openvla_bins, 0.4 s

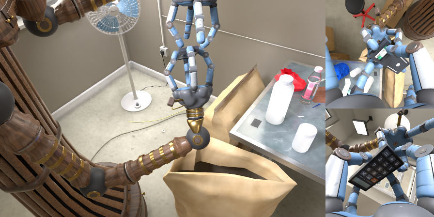R 83 -179 797, -13 -99 -10, 99 -13 -3, 55, tips 0 -39 177, 58 1 178, 0 36 179, -96 1 180. L 93 -207 759, -1 95 32, -100 0 -4, 50, tips 0 34 178, 146 0 157, 0 -35 179, -143 0 160. Camera 933, -11 -71 -69

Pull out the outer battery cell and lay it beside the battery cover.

128 128 128 128 128 128 52 128 128 128 128 128 128 128 128 128 128 128 128 125 130 131 128 128 128 64 128 128 128 128 128 128 128 128 128 128 128 128
